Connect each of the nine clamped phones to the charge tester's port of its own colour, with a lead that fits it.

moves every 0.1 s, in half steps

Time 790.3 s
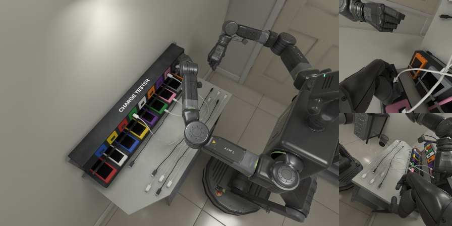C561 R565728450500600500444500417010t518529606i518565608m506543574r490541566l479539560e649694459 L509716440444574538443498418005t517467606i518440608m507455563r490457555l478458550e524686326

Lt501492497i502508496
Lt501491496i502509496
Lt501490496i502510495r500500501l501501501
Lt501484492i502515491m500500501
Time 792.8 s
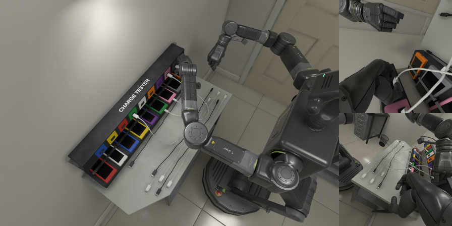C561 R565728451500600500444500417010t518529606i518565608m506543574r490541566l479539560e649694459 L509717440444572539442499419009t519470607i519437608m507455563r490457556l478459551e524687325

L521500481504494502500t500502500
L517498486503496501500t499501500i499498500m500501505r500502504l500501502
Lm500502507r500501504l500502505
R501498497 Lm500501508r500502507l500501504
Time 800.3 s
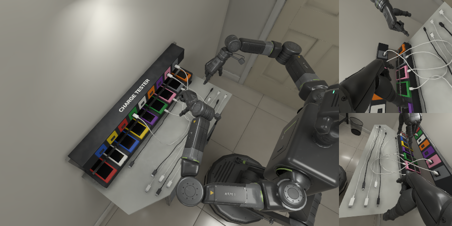C561 R559733433503600500413503450068t516489623i516602625m506543574r490541566l479539560e653696444 L513718380450585516487511401071t516511623i515395624m506457574r490460566l479461560e515687273

R479512490501536497500 L448510422501464480500
R479512490502536499500e496494501 L449510423501464480500
R478512493502536499500 L449510423501464480500
R478512493502536499500 L449512423501466480500e507498442
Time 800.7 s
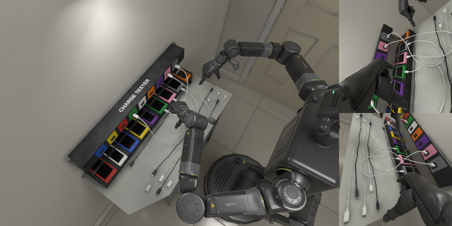C561 R554736432505600499404505472071t515488623i515604624m506543574r490541566l479539560e652695444 L503720365459591506512512402072t515513623i515394624m506457574r490460566l479461560e516689261

R480514492501536497500 L449512423499466481500
R480514492501536497500 L449510423499466481500
R479512494502536499500 L449510423501464480500
R478512493502536499500 L448512422501464480500
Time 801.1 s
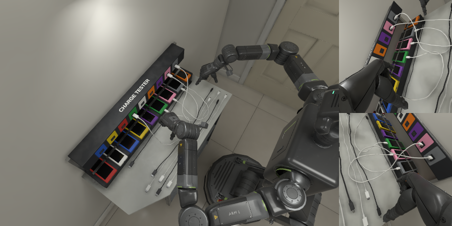C561 R550739431506600498400506495071t515488623i515604624m506543574r490541566l479539560e649696444 L494723351470596499535510407072t515513623i515394624m506457574r490460566l479461560e518689251

R478512493502536499500 L448512422501464480500
R480512492501536497500 L447514425501466480500
R481514493501536497500 L447518425501466480500
R481514493501536497500 L444526427501466480500e512500468
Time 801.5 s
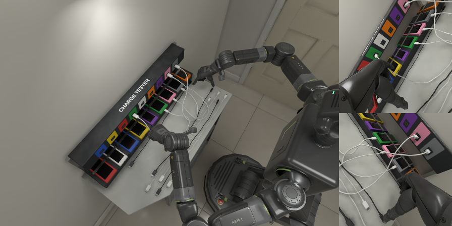C561 R546742430507600497402508519071t515488623i515604624m506543574r490541566l479539560e644696443 L484726336485599495556504418072t515513623i515394624m506457574r490460566l479461560e520690242

R481514493501536497500 L442536428501464480500
R479512494502536499500 L437548431501464480500
R479512494502536499500 L437560434501466483500
R482512495501532497500e465500490 L440564442501470483500
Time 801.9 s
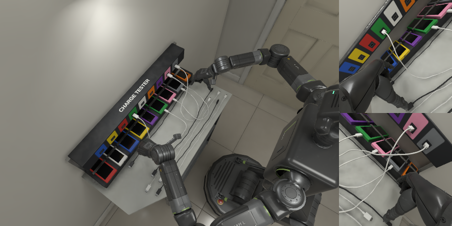C561 R542745429508600496409509541071t515488623i515604624m506543574r490541566l479539560e637698442 L473735323499600494574496433072t515513623i515394624m506457574r490460566l479461560e522692237

R485510496501528497500e470496491 L447564453500474486500
R489506495500522500500 L460552469501482490500
R493504497500516500500 L474538479501486494500
L488520489
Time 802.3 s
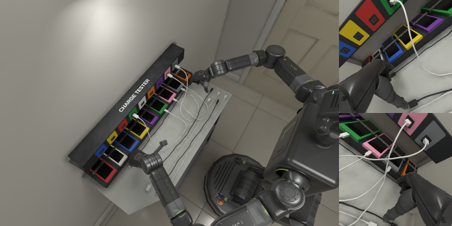C561 R539747428508600494417510555071t515488623i515604624m506543574r490541566l479539560e633697440 L465746316508600495582490443072t515513623i515394624m506457574r490460566l479461560e523695238

hold
hold
hold
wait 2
R504500502 L502496503
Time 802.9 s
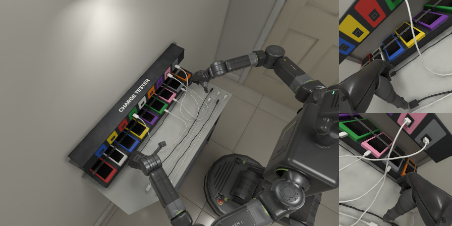C561 R539747428508599495417510555071t515488623i515604624m506543574r490541566l479539560e632697440 L464747315508600495583490445072t515513623i515394624m506457574r490460566l479461560e523695238

hold
hold
hold
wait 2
R491510501 L501510502
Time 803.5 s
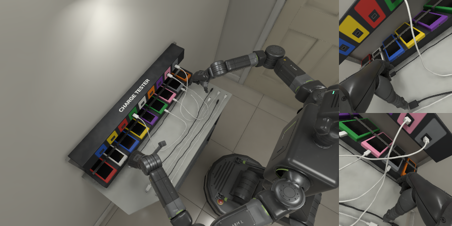C561 R539747428508599494417510555071t515488623i515604624m506543574r490541566l479539560e632698440 L464747316508600495583490444072t515513623i515394624m506457574r490460566l479461560e522695238

R479524504 L501524502
R472534504 L499534503497500499500
R474532505 L498532501
R486530500 L499528503
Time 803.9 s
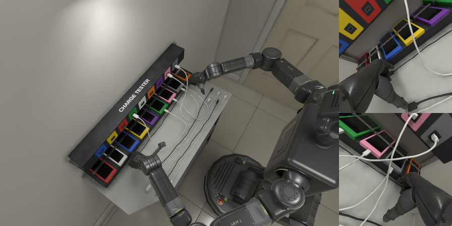C561 R535752429509599494417510555071t515488623i515604624m506543574r490541566l479539560e628700438 L463753316509599494583489445072t515513623i515394624m506457574r490460566l479461560e522697239

R496528501 L503528501
R502522499 L503522501
R504516499 L503516498
R511508495 L507506496
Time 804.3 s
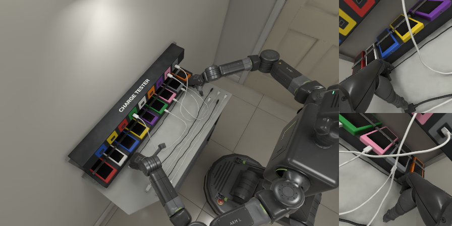C561 R534757429508599494417510555071t515488623i515604624m506543574r490541566l479539560e628703437 L463757316508599494583490444072t515513623i515394624m506457574r490460566l479461560e522699240

R518502491 L514502493
R529500486 L522502486
R534500482 L528500484
R536500481 L528500481i500503501e509490477
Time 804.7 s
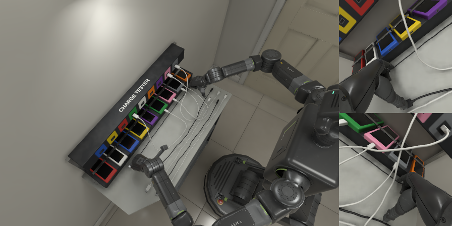C561 R538757426508600495417509555072t515488623i516606624m506543574r490541566l479539560e631703438 L466758314508600494583490444073t515513623i515392623m506457574r490460566l479461560e524699236

R534498480 L528498481
R534498480 L528498481i500504501
R534498480i499500500 L529500483i500503501
R531498482 L526500485i500503501
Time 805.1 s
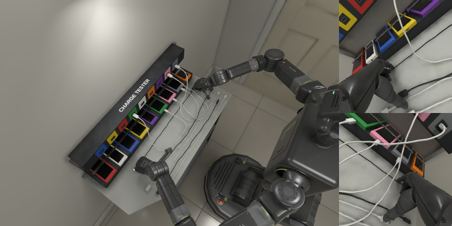C561 R544757422508600495417510555072t515488623i516605624m506543574r490541566l479539560e635703440 L471758311508600494583490444072t515513623i516394623m506457574r490460566l479461560e526697232

R526498485e512494504 L520498487
R516492492 L512492492
R506484498 L505484497
R500472500 L501472502
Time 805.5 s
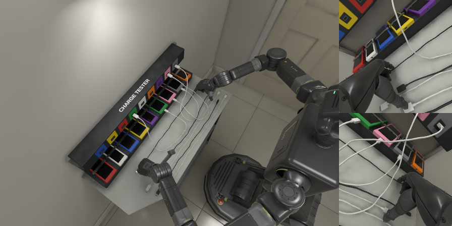C561 R547757421508600495417510555072t515488623i515606624m506543574r490541566l479539560e637702441 L474757309508599494583490445071t515513623i516396624m506457574r490460566l479461560e527697229

R500464500 L501462502i499500500
R502464499 L501462502i500498499
R503472501 L503470501
R503484501
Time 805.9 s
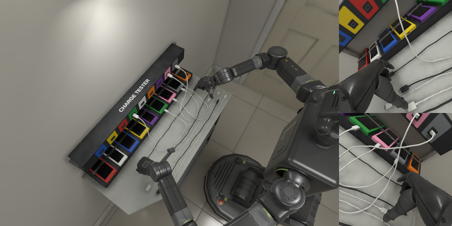C561 R547751420508600495417510555072t515488623i515606624m506543574r490541566l479539560e637700441 L473751309508599494583490445072t515513623i515395624m506457574r490460566l479461560e527695229

L503492501i500499500
hold
hold
hold
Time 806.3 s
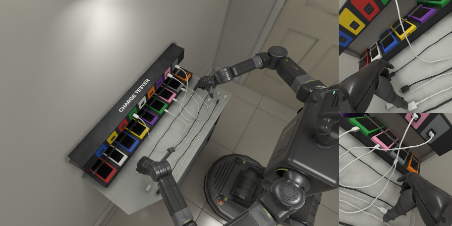C561 R547750421508599494417510555072t515488623i515606624m506543574r490541566l479539560e637700441 L473750309508599494583490445072t515513623i515394624m506457574r490460566l479461560e527695229

Rt500503501 Lt500497501i500501500
R501498502t500511502i500494502 L500498500498500501500t500488502i500506502
R499498506t500515501i500489502 L498498501496500505500t500484501i500511502
R498500508501498502500i500488501 L497498502493500507500t500486498i500515500
R498500511501496502500t500508497i500489498 L497496502491500508500t500490493i500512497
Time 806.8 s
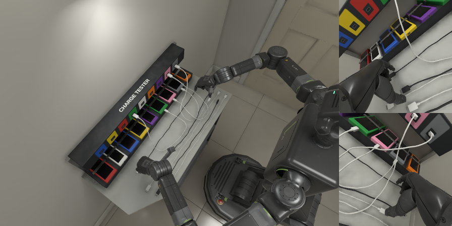C561 R547750421508600495417510555052t515502625i515595626m506543574r490541566l479539560e637700441 L473750310506599492583490445051t516497624i515406626m506457574r490460566l479461560e526695230

R499500513501496502500t500508492i500490492 L494498502488500511500t500490486i500510491
R499500513501496502500t501512483i501488484 L492498503486502512500t500490485i500511484
R497502514501496502500i501489485 L491498504483502514500t501490488i501511485
R496502515502494503500t500509489i501490490 L489496502484502516500t501487494i501510491
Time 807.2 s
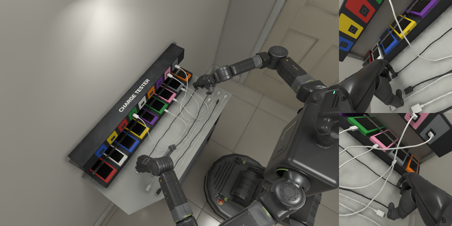C561 R546751424507600496415508553032t516514610i516579611m506543574r490541566l479539560e638700441 L471751310499599483583491445031t516485609i516422610m506457574r490460566l479461560e525695233

R497502517502494503500t500510496i501490496 L489498502482502517500i501510497
R496502519501494504500t501511499i501490499 L489498502482502517500t501491500
R496502519501494504500t501511500i501489500 L489498505481500515500t500496499i501506498m500500499r500500499l500499499
R496504522502492503500t501507500i500495500 L488498503482500517500t499505500i500502500m500499500r499500500l500499500
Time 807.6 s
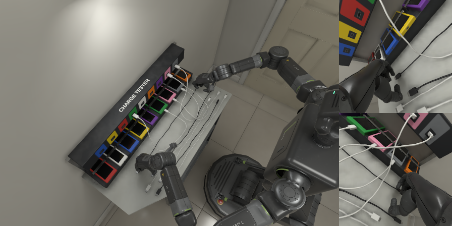C561 R544751427505600497413506549014t517526607i517567608m506543574r490541566l479539560e639700441 L468750310489595472583494445014t517474607i517432607m506457574r490460566l479461560e523696237

R494504523502492503500i501495500 L489500502482502517500t500503500i500503501
R493504522502492503500t501504500i501497500 L488500501482502517500t500499500i500502501r500500501l500500501
R493502522502492503500t500499498i501493497m500500499r500500499l500500499 L489500502483502514500t501497500
R493502519502492503500t500497500i500498500m500500501r500499500l501500500 L489500502483502514500t501495500
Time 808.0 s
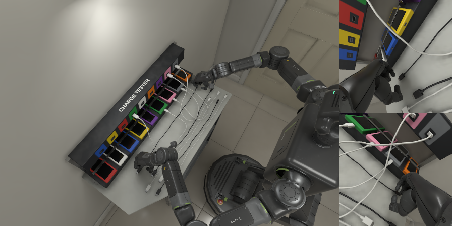C561 R543752431504600499411504545006t518531607i518562607m506543574r490541566l479539560e640701442 L465751310479590461583496445015t517474606i517434608m506456574r490460566l479461560e522697241

R495502518501494504500t500501500 L489500502481502515500t501492497i502509496m500500499r500500498l500500499e491500523
R497502517499494503500t501508497i501493497m500500499r500500499l500500499 L489500502482502517500t500499500i500501500m500501500r500500499e491498526
R497500517501494502500t500501500i500501500m499500500r500500501l499500500 L489498502482500517500t500497499i501504499m500500499
R497500514501496502500t500501500l499500500 L489498502484500516500t500502502i499495502m500500501r500500501
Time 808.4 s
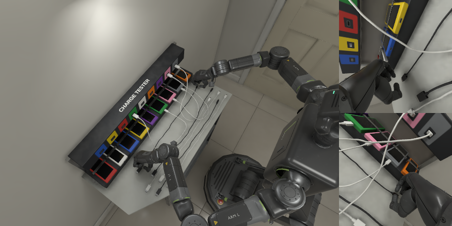C561 R541753435502600499409502541001t518534605i519557606m506543573r490540565l479539559e641701442 L462751310470582451583497444009t517470606i518438607m506457574r490460565l478461559e520696245

R496500512502496503500t500498502m500500501r500500501l500500501 L489500502484502513500t500501501l501500501
R497502509t500500501l501500500 L491500501484502513500
R499500510501496502500 L493500500488502511500
R500500507 L496500501489500509500
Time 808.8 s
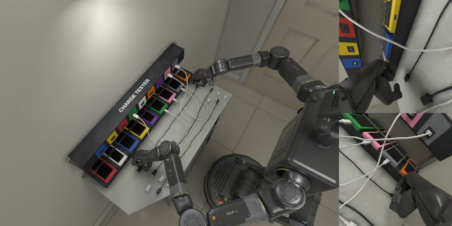C561 R540754437501600500408501539005t518533607i518562607m506543574r490540566l479539560e641701442 L460751310463574444583499444011t517471607i518434608m506456575r490460566l479461560e519697249

R500500507 L496500501493500507500
R501500504501498502500 L497500499494500506500
hold
hold
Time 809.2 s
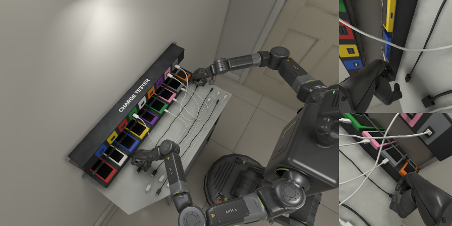C561 R540754438500600500407500537005t518533607i518562607m506543574r490540566l479539559e641702442 L459751310460571441583500444011t517471607i518434608m506456575r490460566l479461560e519698250

hold
R499508498 L503510501500502500500
R497518495500498500500e492502498 L502524499
R496528493 L502536499500504500500
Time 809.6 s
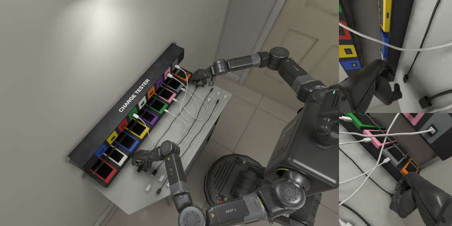C561 R540756438500600500407500536005t518533607i518562607m506543574r490540566l479539559e641702442 L459754310460570441582500443011t517471607i518434608m506456575r490460566l479461560e519699250

R496528493498496501500 L502538499
R497526495 L503534501
R499522496 L503526501
R502518499 L502518499
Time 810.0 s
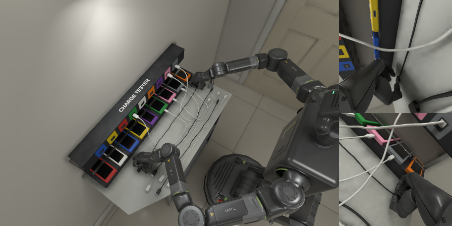C561 R539761437500600499406500535005t518533607i518562607m506543574r490540566l479539559e640704441 L459760310459570442582500442011t517471607i518434608m506456575r490460566l479461560e519702251

R503514501 L502512499
R503512501 L502510499
R502510499 L503510501
L502508499
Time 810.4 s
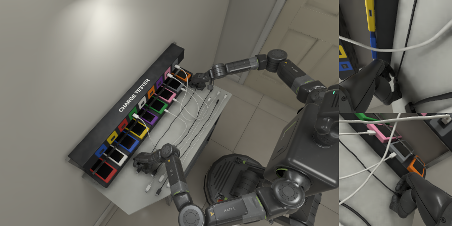C561 R539763437499600500406500535005t518533606i518562607m506543574r490540566l479539559e640705441 L459762310459570442582500442011t517471606i517434608m506456575r490460566l479461560e519703251

R502506499
Lt501501500
Rt500499500i500500501
hold
R502504499t500505500i500496501 Lt501496501i500504501
Rt500505501
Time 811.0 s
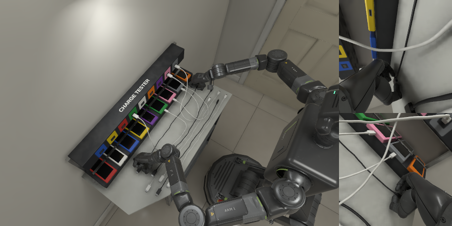C561 R539763437499600500406499535004t518533606i518561607m506543574r490540566l479539559e640705441 L458762310459571442582501442011t517471606i517435607m506456575r490460566l479461560e519703251

R503502498i500496501 Li501505500
Rt500502500i501496500 Lt501497500i501505500
Ri501496501 L505506497i501505500
R503502498i501496501 L505504497i501505500
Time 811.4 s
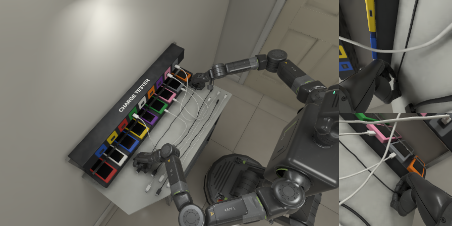C561 R539763437499600500406499535000t518538606i519556607m506543574r490540566l479539559e640705441 L458762310459571442582501442005t517467607i518438608m506456575r490460566l479461560e519703251

R503500498t500499500i500498501 L504502495t501501499i500502499
R503500498t500503498i500496498m500500499r500500499 L504498495t501497498i501505497m500500498r500500498l500500498e499492498
R503496498t501508496i501493496m500500497r500500497l500500497 L504492495t501493496i501508495m500500497r500500497
R504492499t502511494i502490494 L503484498t501491496i502509496m500500497l500500497
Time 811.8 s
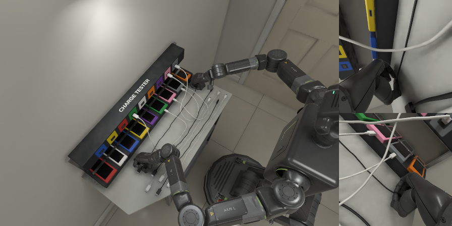C561 R539763437500600500406500535000t518538606i519553607m506543573r490540565l479539559e640705441 L459762310459571442582500442004t518467606i518440607m506456573r490460565l479461558e519702251

R504484499t501510495m500500497r500500497l501500497 L502476499t500493497i501507497m500500497r500500497l501500497
R503478501t501506497i501494497m500500497r500500497l501501498 L502470499t500496499i501504499m500500497r500500497
R502472499t500503499i500497498m500500497r500500497l500501498 L502470499m500500497r500500497l501499498
R500468500m500500497r500501498 L502472499m500500497r500500497l500500498
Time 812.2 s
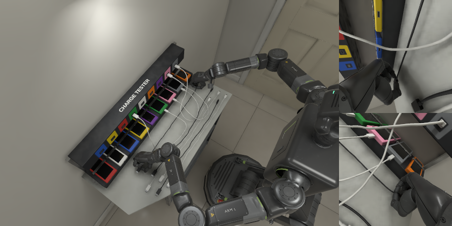C561 R539760437500600500406500535000t518539605i519553608m507543569r490540561l479540555e640704441 L459757310459571442582500442004t518467606i518440608m506456569r490460561l479460555e519701250

R502468499r500501498l500501499 L500476500i500505498m500500497l500500498
R502470499i501496498m500501498l500501499 L500480500m500500497r500499497l500500498
R502476499t501504498i501495497m500501498r500501498l500501498 L502484499
R500482500m500500497r499501498 L502488499t500495498i501505498m500500497r500499498l500499498
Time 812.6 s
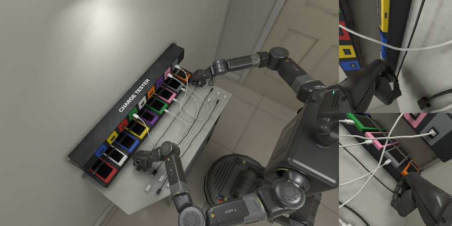C561 R539755437500600500406500535000t518539606i519554608m507544567r490541559l478541554e640702441 L459754310459571442582500442004t518467606i518440608m506456566r490459558l479460553e519699250

R503490501
Rm500501497r500501498l500500498 L502496499m500499498r499499498
hold
Lm500499499l500499499
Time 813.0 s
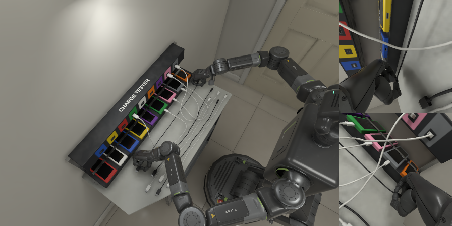C561 R539754437500600500406500535000t518539606i519554608m507545563r490542557l478541551e640702442 L459753310459571442582500442004t517467606i518440608m506455563r490458556l478459552e519699250

Rt500504498r500501499
Lr500498499
hold
hold
L501500497
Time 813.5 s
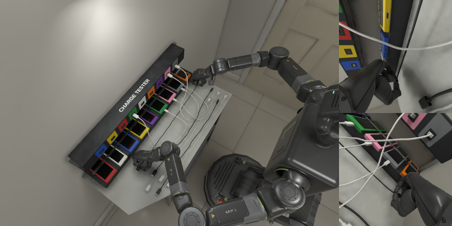C561 R539754437500600500406500535000t518539606i519554608m507545563r490543556l478541551e640702442 L459753310459571442582500442005t517467606i518440608m506455563r490457555l478458551e519699250

hold
hold
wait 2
R517496489 L515496490
R535494477 L531494482
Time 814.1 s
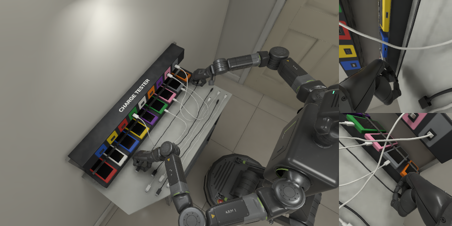C561 R539754437500600500406500535000t518539606i519554608m507545563r490543556l478541551e641702442 L459753309459571442582500442005t517467606i518440608m506455563r490457555l478458551e519699249

R560492460e545490511 L551490468
R577490446 L564488460
R590488437 L578488451e518486445
R596490431t500505498i501494497 L584488446t500494497i501506497
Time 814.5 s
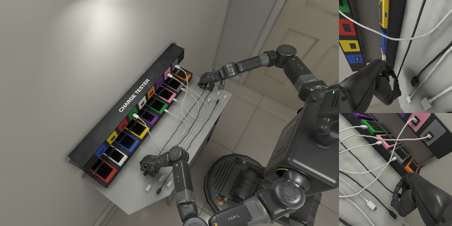C561 R552753428499600500406499535000t518539606i519554608m507545563r490543556l478541551e651700444 L470752302459571442582500442005t517467606i518440608m506455563r490457555l478458551e522698240

R597490433t501506497i502493496 L586486445t500493497i501507497
R599488432t501507496i502492495 L588486444t500492496i501508496
R597488433t501509496i502491495 L588484444t501491495i502510495
R595484434t501509495i500491494e555484497 L583478447t501490495
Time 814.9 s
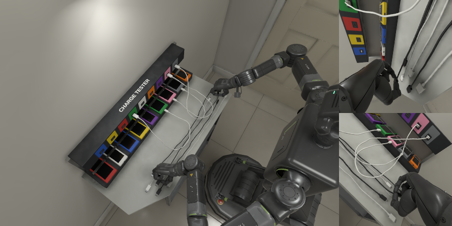C561 R571751415499600500406499535000t518539606i522553608m507545563r490543556l478541551e664699444 L486749292459571442581500442004t517467606i518440608m506455563r490457555l478458551e527696229

R584470442t500506497i498494496m500500501 L568464457t501489495i502511494
R564452455i495495497m500499502r500499501l501500501 L548450471
R536448474i497494496 L524450486
R515454490 L509460496
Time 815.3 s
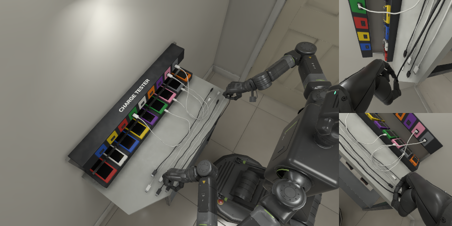C561 R584743406499600500406499535000t517539606i519553608m507544564r490542557l479541552e672695444 L497742286459571442582500442004t517467606i518440608m506455563r490457555l478458551e532693222

R502472499t502508496i502492495l500500501 L500476500t500493496i501508496
R498486501 Lt500495498i501505498
Rt501504498i501495497m500501499r499501499l500500499
Rm500501498
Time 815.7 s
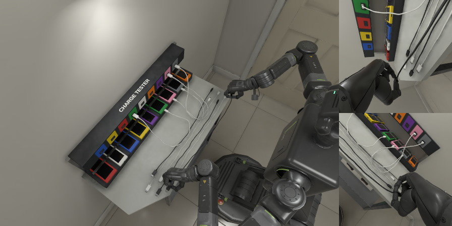C561 R584740405500600500406500535000t518539606i521553608m507544565r490542557l478541552e672694444 L497739285459571442582500442005t517467606i518440608m506455563r490457555l478458551e532692221

hold
Rt501504499i500496498
Rm500499501r500500501l500500501
R498500501 L499500503
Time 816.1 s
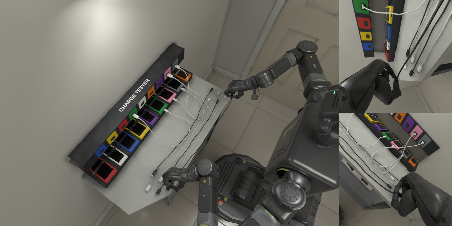C561 R584740406500600500406500535000t517539606i519553609m507545563r490543557l478541551e672694444 L497739285459571442582500442005t517467606i518440608m506455563r490457555l478458551e532692221

hold
Rt501504498i501495497m500500502r500499501l501500501
L500498500
hold
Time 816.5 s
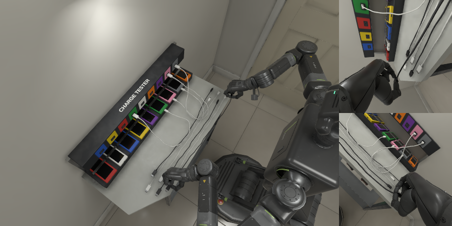C561 R584740406500600500406500535000t517539606i519553609m507544565r490542558l478541553e671694444 L496739286459571442582500442005t517467606i518440608m506455563r490457555l478458551e531692222

hold
B502502503
B509511514
B518523530
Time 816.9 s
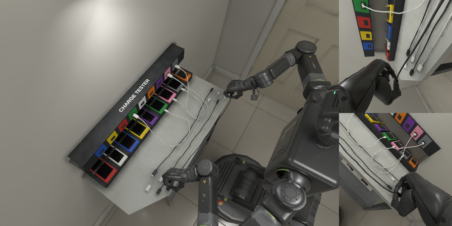C561 R582740405499600499406499534000t517539606i519553609m507544566r490542558l479541553e668694444 L496738284460570441582500443005t517467606i518440608m506455563r490457555l478458551e531692220

B525531541
B525529539
B517520526
R509498504500500500500
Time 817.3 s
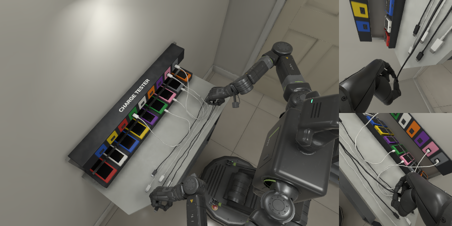C561 R555740393501600500403501524000t517539606i519553609m507544566r490542558l479541553e640694442 L483740264467571438588499452005t517467606i518440608m506455563r490457555l478458551e527692205

hold
hold
hold
hold
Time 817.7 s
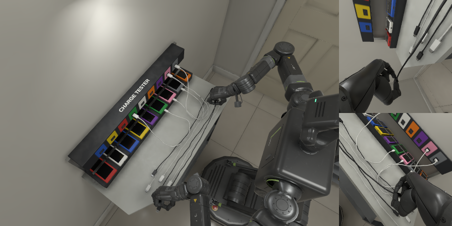C561 R559740395500600500403500524000t517539606i519553609m507544566r490542558l479541553e641694442 L487738265466570438588500452005t517467606i518440608m506455563r490457555l478458551e528692205

hold
hold
hold
hold
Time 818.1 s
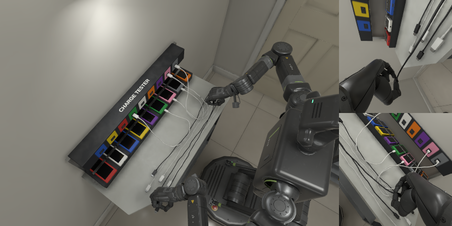C561 R558740394500600500403500524000t517539606i519553609m507544566r490542558l479541553e640694442 L485739265466571438588500452005t517467606i518440608m506455563r490457555l478458551e527692205

hold
hold
R495498494500496500500 L499496507500506500500
R486496487498492501500 L500492518500514500500
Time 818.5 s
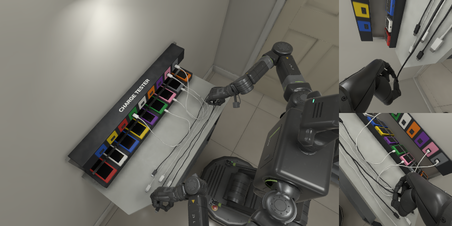C561 R558740394500600500403500523000t517539606i519553609m507544566r490542558l479541553e640694442 L485739265466571438587500451005t517467606i518440608m506455563r490457555l478458551e528692205

R478496480496486500500 L500488531500524500500
R474494475494484501500 L499484538500530500500
R468494467494480501500 L499482546500536500500
R462492461494476501500 L498480548500538500500
